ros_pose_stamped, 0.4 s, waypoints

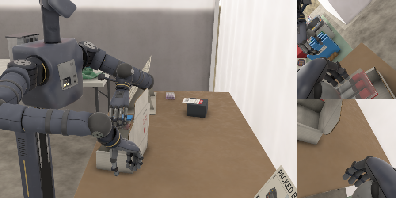R 539 -322 933, 0 1 -100, 34 94 1, 42, tips 15 18 124, 21 76 125, 4 75 125, -12 76 122, -28 78 109. L 375 -52 964, 0 -3 -100, -21 98 -3, 53, tips 15 -11 125, 20 -79 125, 4 -79 126, -13 -78 121, -28 -75 109. Base. Camera 976 -1200 1516, -35 88 -33, 93 37 1
right_pose: {position: {x: 0.5390, y: -0.3220, z: 0.9329}, orientation: {x: -0.174, y: -0.985, z: -0.003, w: 0.001}}
right_gripper: {position: 0.0420}
right_thumb: {thumb_x: 0.0145, thumb_y: 0.0184, thumb_z: 0.1243}
right_index: {index_x: 0.0212, index_y: 0.0756, index_z: 0.1254}
right_middle: {middle_x: 0.0036, middle_y: 0.0753, middle_z: 0.1252}
right_ring: {ring_x: -0.0124, ring_y: 0.0760, ring_z: 0.1218}
right_little: {little_x: -0.0279, little_y: 0.0775, little_z: 0.1091}
left_pose: {position: {x: 0.3753, y: -0.0515, z: 0.9639}, orientation: {x: -0.106, y: 0.994, z: -0.016, w: 0.000}}
left_gripper: {position: 0.0529}
left_thumb: {thumb_x: 0.0149, thumb_y: -0.0109, thumb_z: 0.1247}
left_index: {index_x: 0.0204, index_y: -0.0789, index_z: 0.1254}
left_middle: {middle_x: 0.0041, middle_y: -0.0786, middle_z: 0.1256}
left_ring: {ring_x: -0.0126, ring_y: -0.0785, ring_z: 0.1215}
left_little: {little_x: -0.0279, little_y: -0.0749, little_z: 0.1091}
base: {forward: 0.0000, left: 0.0000, turn_left: 0.000}

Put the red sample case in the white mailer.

right_pose: {position: {x: 0.5399, y: -0.3216, z: 0.9326}, orientation: {x: -0.174, y: -0.985, z: -0.003, w: 0.001}}
right_gripper: {position: 0.0416}
right_thumb: {thumb_x: 0.0147, thumb_y: 0.0191, thumb_z: 0.1246}
right_index: {index_x: 0.0212, index_y: 0.0755, index_z: 0.1254}
right_ring: {ring_x: -0.0124, ring_y: 0.0763, ring_z: 0.1218}
right_little: {little_x: -0.0279, little_y: 0.0774, little_z: 0.1091}
left_pose: {position: {x: 0.3846, y: -0.0478, z: 0.8639}, orientation: {x: -0.097, y: 0.995, z: -0.016, w: 0.001}}
left_gripper: {position: 0.0380}
left_thumb: {thumb_x: 0.0155, thumb_y: -0.0302, thumb_z: 0.1226}
left_index: {index_x: 0.0209, index_y: -0.0698, index_z: 0.1244}
left_middle: {middle_x: 0.0046, middle_y: -0.0718, middle_z: 0.1245}
left_ring: {ring_x: -0.0124, ring_y: -0.0765, ring_z: 0.1214}
left_little: {little_x: -0.0279, little_y: -0.0760, little_z: 0.1090}
base: {forward: 0.0001, left: 0.0000, turn_left: -0.001}
